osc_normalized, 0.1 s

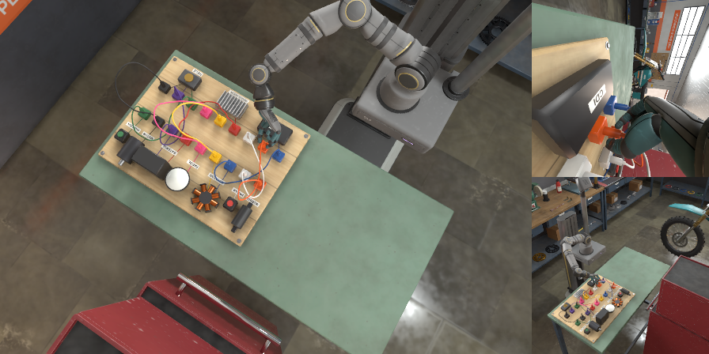R 459 -288 43, 72 -2 -69, 12 99 10, 11, tips 12 23 104, 13 55 105, 6 38 54. Base. Camera 787 -82 1159, -20 -12 -97, -53 85 0

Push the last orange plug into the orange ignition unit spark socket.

[0.000, 0.000, 0.000, 0.000, 0.000, 0.000, 0.65, 0.000, 0.000, 0.000, 0.000, 0.000, 0.000, 0.000, -0.005, 0.018, 0.000, 0.000, 0.000]
